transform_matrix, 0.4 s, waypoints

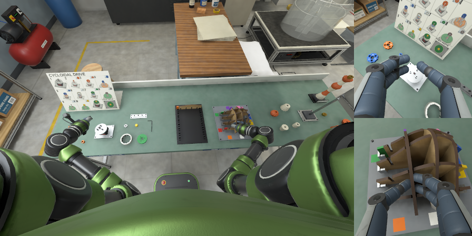R 471 -451 74, 66 -11 -74, -8 -99 7, 0, tips 0 -10 144, 12 7 146, -12 7 145. L 458 505 256, 63 44 -64, 57 -82 0, 13, tips 0 15 145, 12 -14 146, -12 -14 146. Base. Camera 96 -4 921, 46 -3 -88, -6 -100 0
right matrix: 0.745 -0.083 0.662 0.471 -0.016 -0.994 -0.106 -0.451 0.667 0.069 -0.742 0.074; gripper: 0.000; thumb: 0.000 -0.010 0.144; index: 0.012 0.007 0.146; middle: -0.012 0.007 0.145
left matrix: 0.528 0.570 0.629 0.458 0.366 -0.821 0.437 0.505 0.766 -0.001 -0.643 0.256; gripper: 0.013; thumb: 0.000 0.015 0.145; index: 0.012 -0.014 0.146; middle: -0.012 -0.014 0.146
base: 0.000 0.000 0.000

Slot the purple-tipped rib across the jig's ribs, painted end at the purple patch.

right gripper: 0.007; thumb: 0.000 -0.014 0.145; index: 0.012 0.011 0.146; middle: -0.012 0.012 0.145
left thumb: 0.000 0.016 0.145
